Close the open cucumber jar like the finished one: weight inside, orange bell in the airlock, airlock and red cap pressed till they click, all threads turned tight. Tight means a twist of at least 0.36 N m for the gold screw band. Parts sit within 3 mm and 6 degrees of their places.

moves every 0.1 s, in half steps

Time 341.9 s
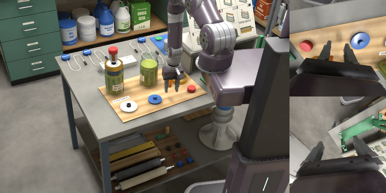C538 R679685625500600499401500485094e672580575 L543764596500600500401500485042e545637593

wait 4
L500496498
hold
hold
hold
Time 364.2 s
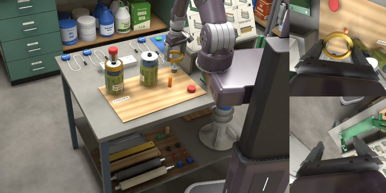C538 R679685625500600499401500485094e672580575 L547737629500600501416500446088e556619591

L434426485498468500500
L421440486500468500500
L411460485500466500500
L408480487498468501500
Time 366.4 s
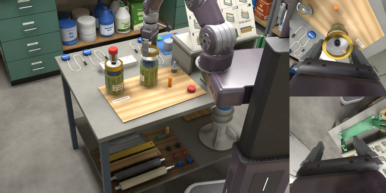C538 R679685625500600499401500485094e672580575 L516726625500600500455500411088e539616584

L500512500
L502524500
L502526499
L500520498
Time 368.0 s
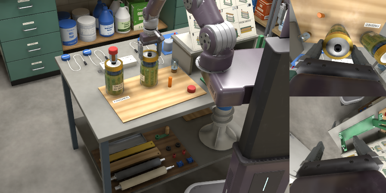C538 R679685625500600499401500485094e672580575 L516734625500600500405500469088e538623586

L500502498500600500500
L500502498500600502500
L500502498500600500500
L500502498500600500500
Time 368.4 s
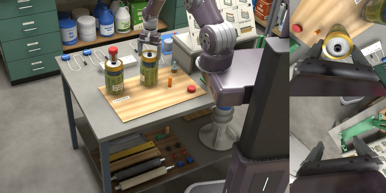C538 R679685625500600499401500485094e672580575 L516734625500600500409500542088e538623586

L500502498500602500500
L502500499500602500500
L503500497500602500500
L503500497500600500500
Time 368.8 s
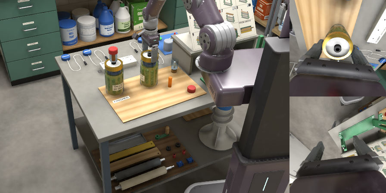C538 R679685625500600499401500485094e672580575 L515734625500600500465500594088e538623586

L503500497500600500500
L503500497500600500500
L503500497500602500500
L503500497500600500500
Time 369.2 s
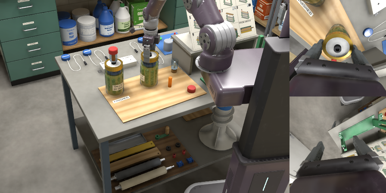C538 R679685625500600499401500485094e672580575 L516734625499600500539500592088e538623587

L503498497500592498500
L503498495500558498500
L501498496500520500500
hold
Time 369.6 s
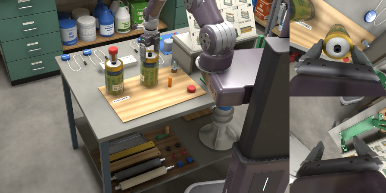C538 R679685625500600499401500485094e672580575 L516735625500600500568500573088e538623586

hold
hold
hold
L501498496500500500510
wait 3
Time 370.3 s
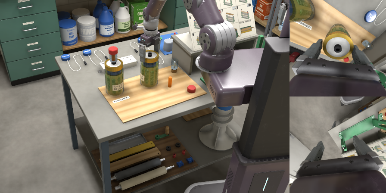C538 R679685625500600499401500485094e672580575 L516735625500600500568500573094e538623586

Re498502501 L500498500500478500500e497498505
L500498500500436500500
L500498498500406500500
L502498499502398500500
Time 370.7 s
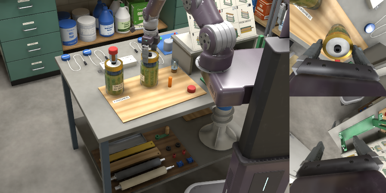C538 R679685625500600499401500485094e672580575 L516735625500600500542500591094e538623587

L502498499502396500500
L500498498500398500500
L500498498500398500500
L500498498500398500500
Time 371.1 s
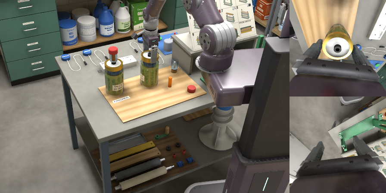C538 R679685625500600499401500485094e672580575 L516735625500600500456500590094e538623587

L500498498500396500500
L500498498500398500500
L500498498500398500500
L500498498500396500500
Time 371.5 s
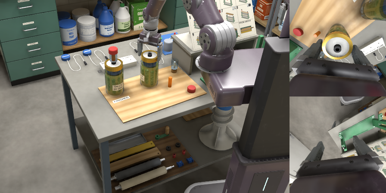C538 R679685625500600499401500485094e672580575 L516735625500600500409500542094e538623587

L502498499500398500500
L502498499500398500500
L500498498500398500500
L500498498500398500500
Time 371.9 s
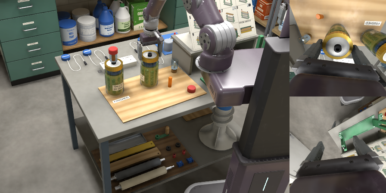C538 R679685625500600499401500485094e672580575 L516735625500600500410500456094e538623587

L500498498500398500500
L500498498500398500500
L500498498500396500500
L500498498500396500500
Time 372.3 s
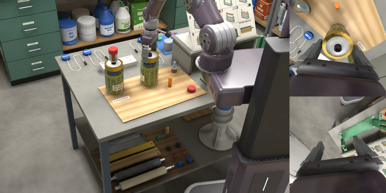C538 R679685625500600499401500485094e672580575 L516734625500600500468500405094e538623587

L503498497500398500500
L503498497500398500500
L500498498500396500500
L500498498500398500500
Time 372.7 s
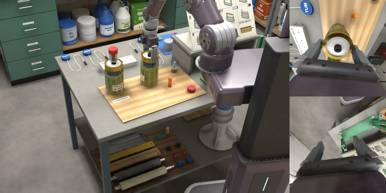C538 R679685625500600499401500485094e672580575 L516734625500600500535500406094e538623587

L500498498500398500500
L500498498500398502500
L500498498500420502500
L500498500502462500500
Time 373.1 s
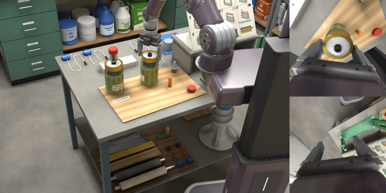C538 R679685625500600499401500485094e672580575 L516735625500600499592500461094e538623587

hold
L500498498500500500500
L502498499500500500477
L502498499
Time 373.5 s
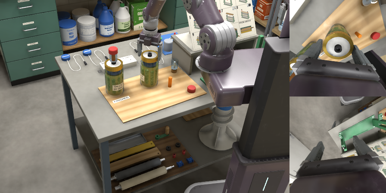C538 R679685625500600499401500485094e672580575 L516735625500600500594500465090e538623587

hold
hold
hold
hold
L500504498500516500500
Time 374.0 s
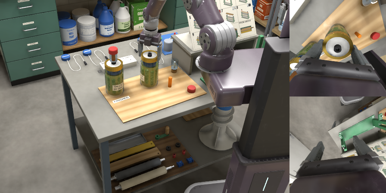C538 R679685625500600499401500485094e672580575 L516735625500600500593500464087e538623587

L499508498500536500500
L499510498500568500500
L499512498500594500500
L499512498500606500500
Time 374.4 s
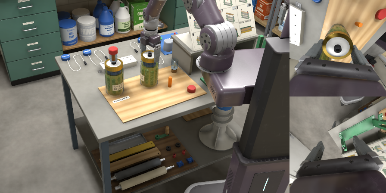C538 R680685625500600499401500485094e672580575 L516735625500600500559500419087e538624587

L499512498500610500500
L499514498500610500500
L499514498500610500500
L499514498500610500500
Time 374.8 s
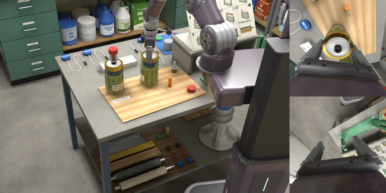C538 R680685625500600499401500485094e672580575 L516735625500600500491500400087e538624587

L499514498500610500500
L498516500500610500500
L498516500500610500500
L498516500500608500500
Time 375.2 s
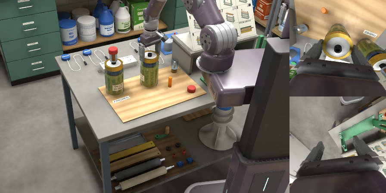C538 R680685624500600499401500485094e672580575 L516735625500600500420500440087e538624587

L498514500500610500500
L498514500500610500500
L498516500500608500500
L498516500500610500500
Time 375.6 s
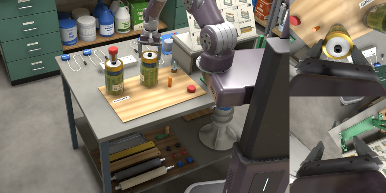C538 R680685624500600499401500485094e672580575 L516735625500600500404500528087e538624587

L498514500500610500500
L498514500500610500500
L498514500500610500500
L498514500500610500500
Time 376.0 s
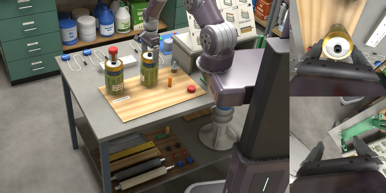C538 R680685625500600499401500485094e672580575 L516736625500600500456500590087e538625587

L500514500500606500500
L500514500500588500500
L498514500500564500500
L500514500500546500500
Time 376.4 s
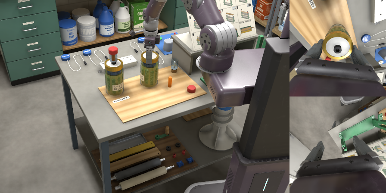C538 R680685624500600499401500485094e672580575 L516736625500600500513500599087e538625587

L500514500500532500500
L498514500500518500500
hold
L500514498
hold
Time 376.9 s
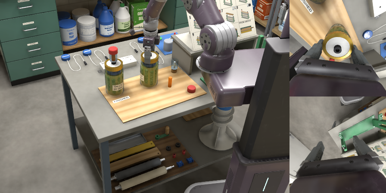C538 R680685625500600499401500485094e672580575 L516736625500600500523500597087e538625587

hold
L500516498
Re500500498 L501520496e496508509
L501522496
L501524496
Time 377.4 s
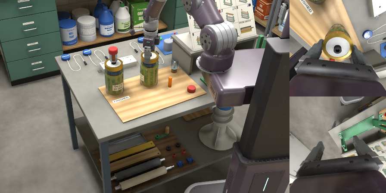C538 R680685624500600499401500485094e672580575 L516736625500600500524500597087e537624588

L501524496498508500500
L501522496498516500500
L501520496500520500500
L501518496498518500500
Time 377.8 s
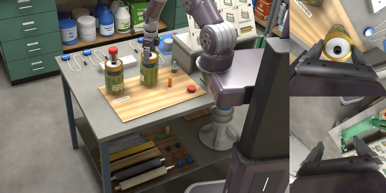C538 R680685625500600499401500485094e672580575 L516737625499600501533500594087e537625588

L501516496499512498500
hold
L503516495
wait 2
L503510495
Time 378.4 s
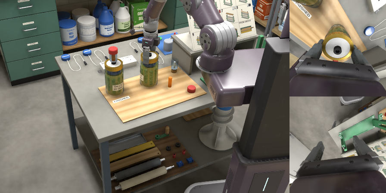C538 R680685625500600499401500485094e672580575 L515737625500600500536500593086e537625588

L503504495498502500500
L503500495
L503498495
hold
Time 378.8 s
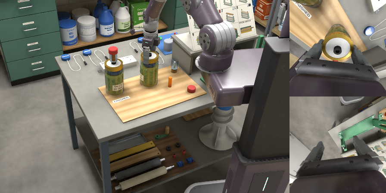C538 R679685625500600499401500485094e672580575 L516737625499600501536500593086e537624588

hold
L503498495498500500510
hold
hold
L500498498
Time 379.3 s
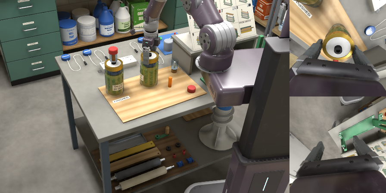C538 R679685625500600499401500485094e672580575 L516737625500600500536500593094e537624588

hold
hold
hold
L500476498500488498500
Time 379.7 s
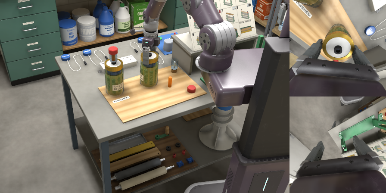C538 R679685625500600499401500485094e672580575 L516737625500600500536500593094e537624588

L506454500499474496500
L526446513499468496500
L550450529499468496462
L571474545500468494500
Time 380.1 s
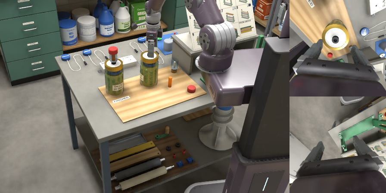C538 R679685625500600499401500485094e672580575 L521727628503600500515500599077e541617587

L584502559500468494500
L581532562500468494500
L574554558501468494500
L567570554501468494500
